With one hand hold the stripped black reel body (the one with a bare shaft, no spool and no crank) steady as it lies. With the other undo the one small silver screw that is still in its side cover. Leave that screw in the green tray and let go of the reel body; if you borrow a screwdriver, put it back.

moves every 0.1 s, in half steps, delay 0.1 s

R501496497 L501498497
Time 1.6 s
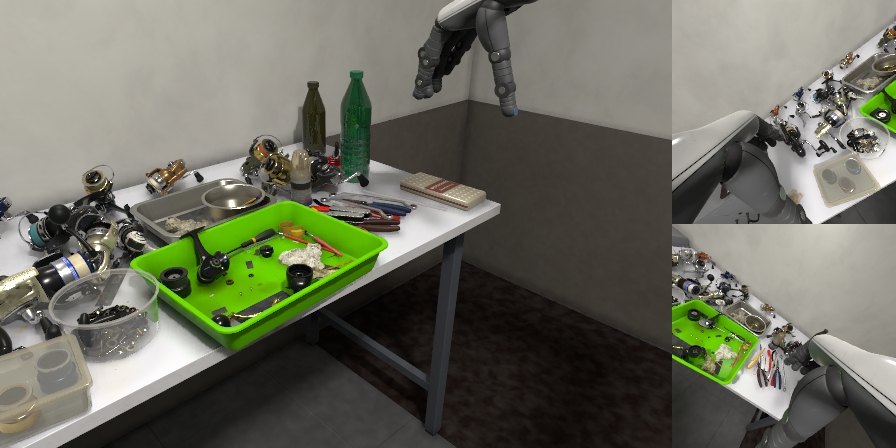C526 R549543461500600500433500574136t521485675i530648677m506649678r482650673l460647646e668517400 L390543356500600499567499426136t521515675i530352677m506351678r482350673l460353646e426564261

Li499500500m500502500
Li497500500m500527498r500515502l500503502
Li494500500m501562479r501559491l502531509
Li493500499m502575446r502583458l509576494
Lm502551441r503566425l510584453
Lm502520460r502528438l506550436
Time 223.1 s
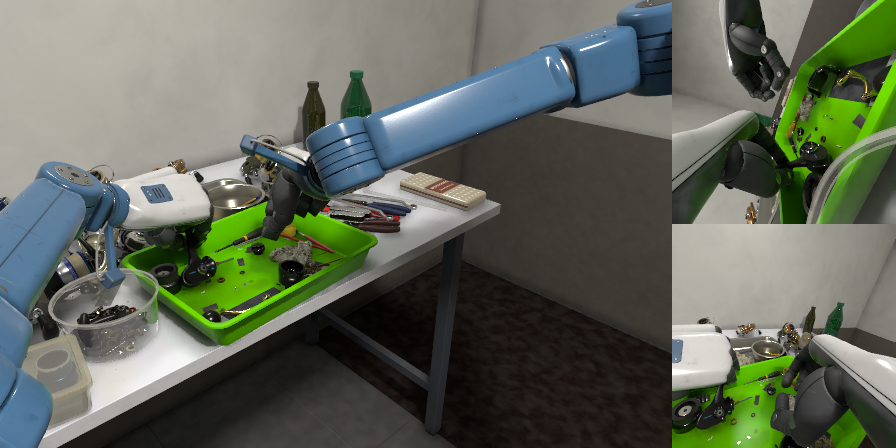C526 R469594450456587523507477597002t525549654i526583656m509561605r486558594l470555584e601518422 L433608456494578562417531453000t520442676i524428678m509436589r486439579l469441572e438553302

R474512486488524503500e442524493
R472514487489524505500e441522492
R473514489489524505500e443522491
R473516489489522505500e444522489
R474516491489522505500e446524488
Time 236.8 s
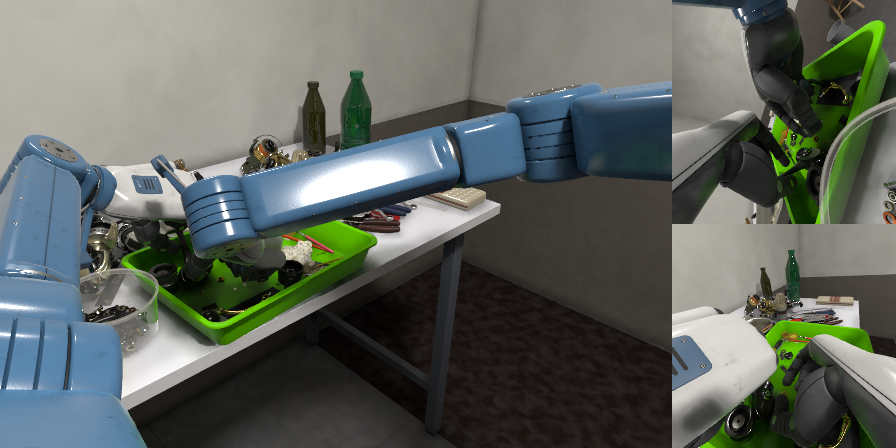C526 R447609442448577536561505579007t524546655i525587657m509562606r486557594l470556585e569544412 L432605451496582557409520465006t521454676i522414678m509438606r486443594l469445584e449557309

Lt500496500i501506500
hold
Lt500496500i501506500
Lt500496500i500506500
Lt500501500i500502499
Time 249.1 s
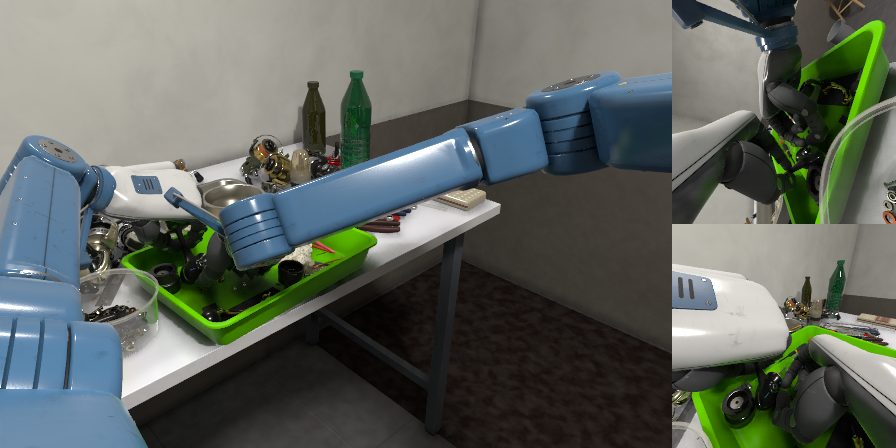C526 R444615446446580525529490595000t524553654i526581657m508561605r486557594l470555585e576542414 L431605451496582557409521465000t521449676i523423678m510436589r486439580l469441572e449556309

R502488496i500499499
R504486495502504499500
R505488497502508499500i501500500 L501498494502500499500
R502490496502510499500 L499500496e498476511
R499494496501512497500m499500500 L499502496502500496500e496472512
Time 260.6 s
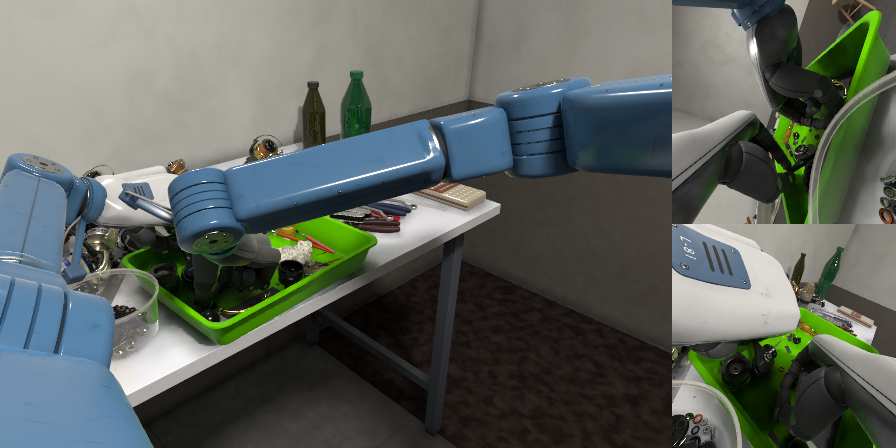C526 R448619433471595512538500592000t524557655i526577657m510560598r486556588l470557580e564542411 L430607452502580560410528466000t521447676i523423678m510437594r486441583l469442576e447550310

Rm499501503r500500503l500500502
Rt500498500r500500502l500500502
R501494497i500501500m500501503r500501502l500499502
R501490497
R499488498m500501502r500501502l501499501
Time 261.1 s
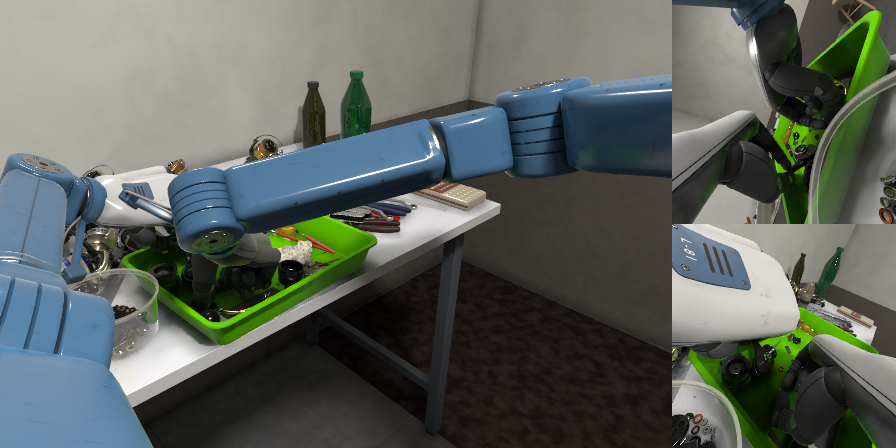C526 R448618433471595512538500592000t524551654i526583657m509560604r486557593l469556584e564542411 L430607452502580560410528466000t521447676i523423678m510437594r486441583l469442576e447550310

R499486498m500501502
R501482497m500501501
R502476499
R500474500
R500476500
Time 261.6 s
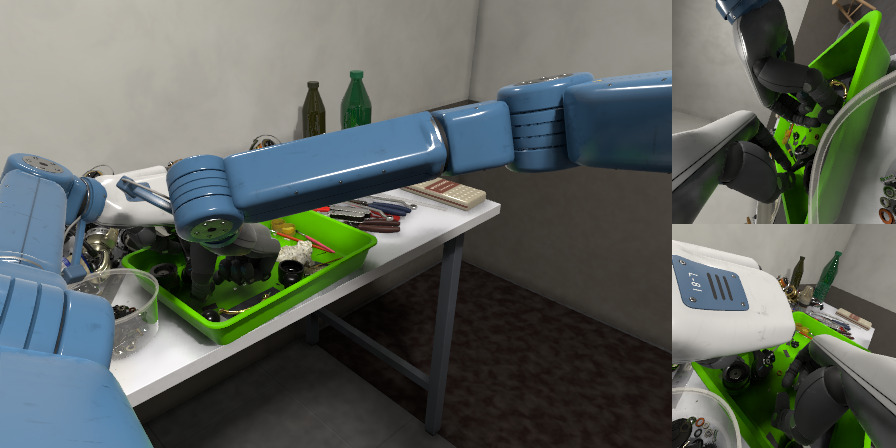C526 R448614433471595512538500592000t524551655i526583657m509561605r486557594l470555585e565540411 L430607452502580560410528466000t521447676i523423678m510437594r486441583l469442576e447550310

R501480497
R501484497
hold
hold
hold
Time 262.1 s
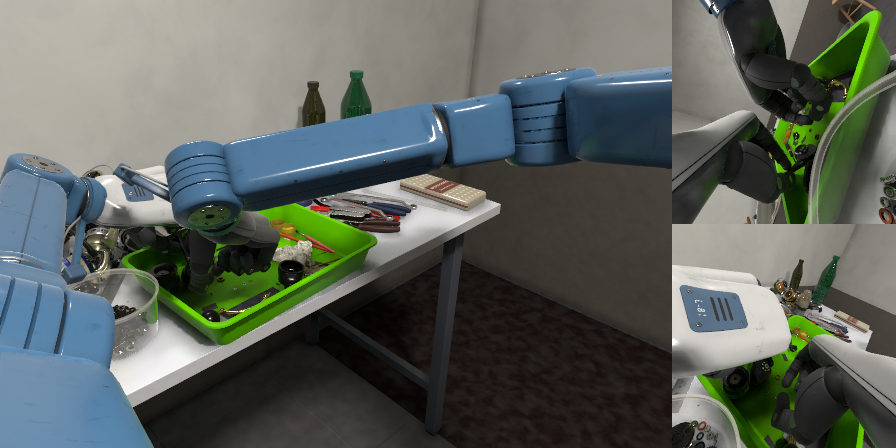C526 R448611433471595512538500592000t524551655i526583657m509561605r486557594l470555585e565539412 L430607452502580560410528466000t521447676i523423678m510437594r486441583l469442576e447550310

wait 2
R506488498t500497500i499503499 Lt500498499i500503499
R513476501t500493500i499506499 Lt500499500i500501500
R522464504t500491500i499508500e514480510 Lt500501500i500499500
R528458505i499506500 L503494491
R534456508 L502492489
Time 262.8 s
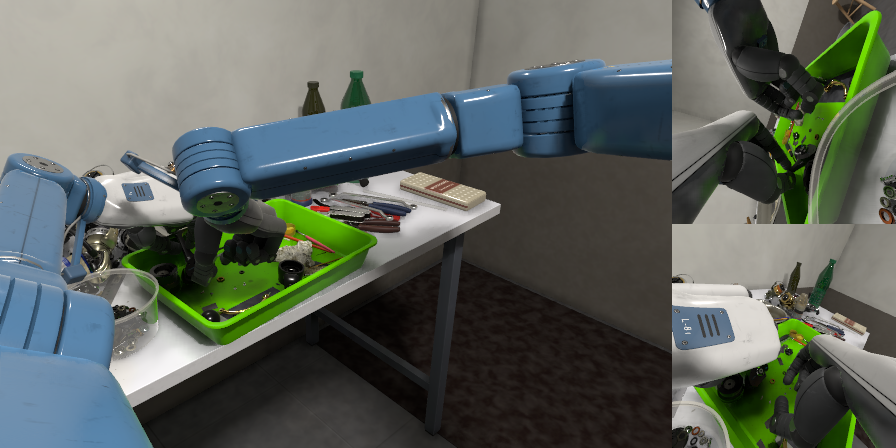C526 R452606434471595513539500592012t524543655i525590656m509562605r486557594l470555585e568536413 L430607452502580560410528466000t521448676i523422678m510437594r486441583l469442576e447550310

R536458510 L502490489e494490502
R538462513 L501484487t500503500i499497500e488490493
R539464512 L499478481t500507500i499491500m500500503r500501503l500501502e483500485
R542466512 L503464472t500508500i499490500r500502506l501502505e471512471
R543468514 L504454463t500505500m499500503r500501506l501501506
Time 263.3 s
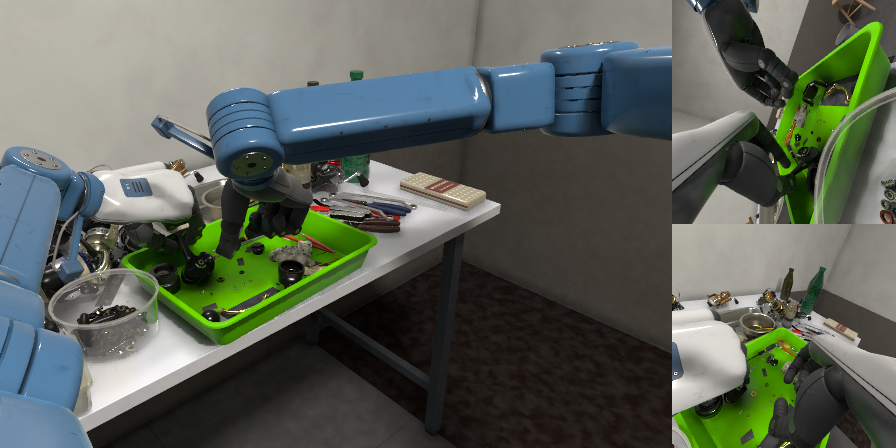C526 R463595438471595512539500592015t524541655i524592656m509562605r486557594l470555585e580530418 L430602449501580560410528465008t521455676i522414678m510437597r486442587l469444579e440555303

R542468515 L504450459m499500503r500501506l501501505
R543470517 L502450457t500500501m499500503r500500503
R545474516e539484507 L501452458m500500503r500500503l500500502
R546476515 L498454458m500500503
R546474517 L496456455m500500503
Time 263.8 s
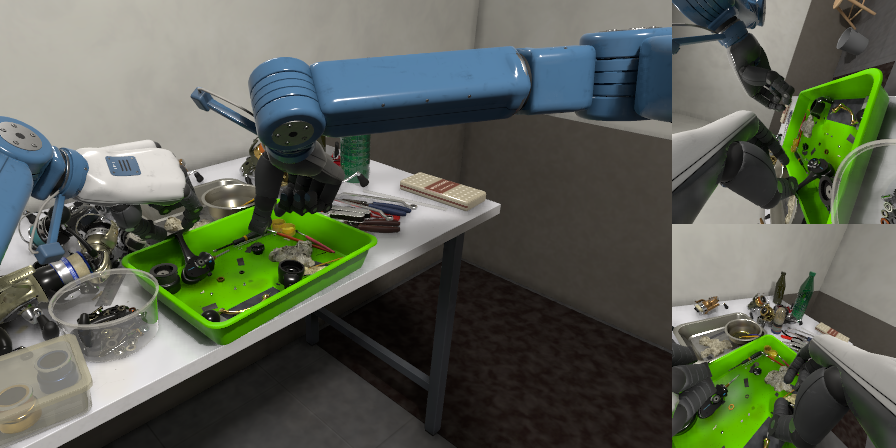C526 R475588442471595512538500592015t524541655i524592656m509562605r486557594l470555585e593526420 L431590439501580561410527465011t521456677i522411678m509437601r486443593l469444584e430560290

R546474517 L495460453m500500503
R546476517 L493462451l501500500
R545478516 L491464451m500501502
R540480516e533486502 L487468449
R533484514 L486470447
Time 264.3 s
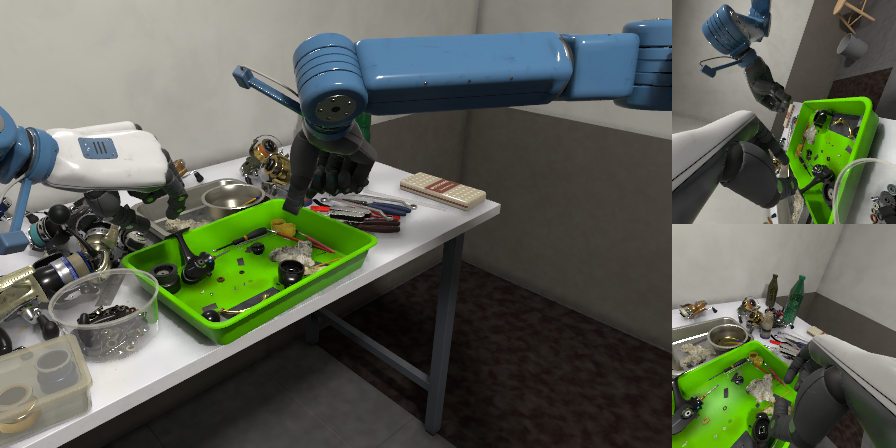C526 R487582447471595512538500592015t524541655i524592656m509562605r486557594l470555585e606523421 L429580426501579561410528465010t521456677i522411678m509438605r486443594l470444585e422562278

R524488508 L485474445
R518492505 L483476446
R508494502 L483480454
L485484460
L489490469
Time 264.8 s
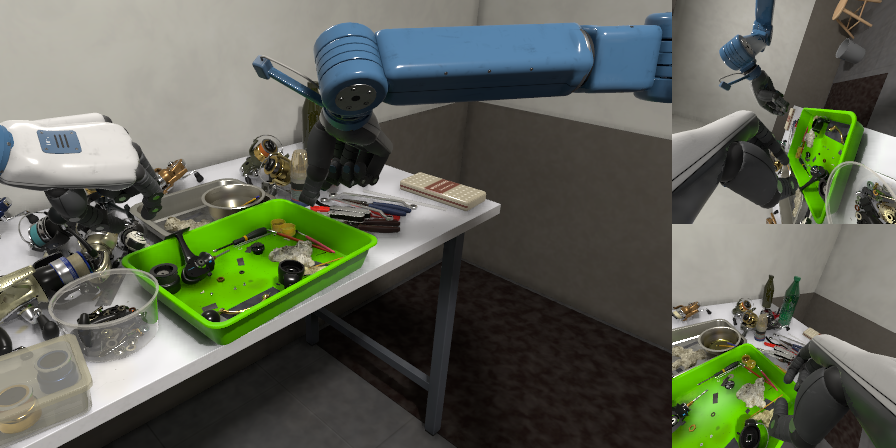C526 R491581449471595512538500592015t524541655i524592656m509562605r486557594l470555585e610522421 L425575413501579561410528466010t521456677i522411678m509438605r486443594l470444585e417564267

L493492478
L497494488
hold
hold
hold
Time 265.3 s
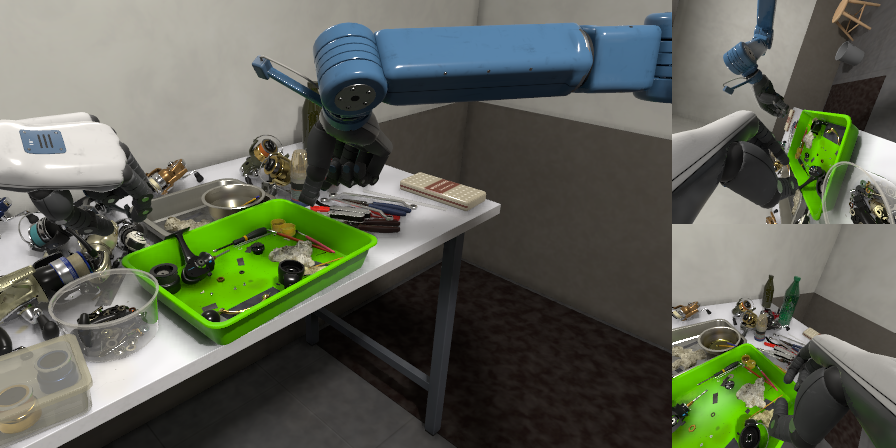C526 R491581449471595512539500592015t524541655i524592656m509562605r486557594l470555585e610522421 L424574411502580561410528466010t521456677i522411678m509438605r486443594l470444585e416564265

hold
hold
L499498498
hold
hold
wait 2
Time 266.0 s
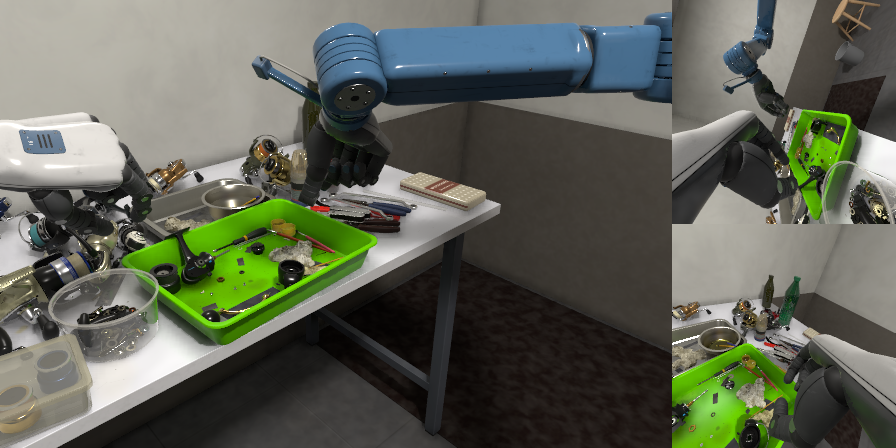C526 R491581449471595512539500592015t524541655i524592656m509562605r486557594l470555585e610522421 L424574411502580560410528466010t521456677i522411678m509438605r486443594l470444585e416564266

hold
hold
hold
hold
hold
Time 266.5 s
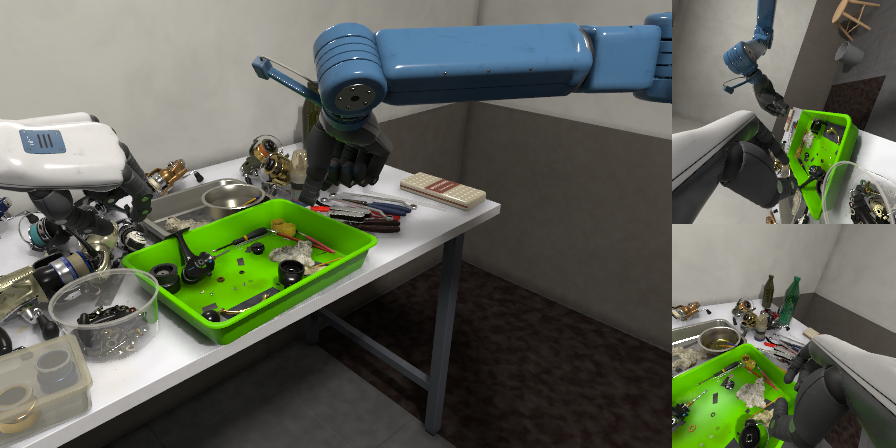C526 R491581449471595512539500592015t524541655i524592656m509562605r486557594l470555585e610522421 L424574411502580560410528466010t521456677i522411678m509438605r486443594l470444585e416564266

done
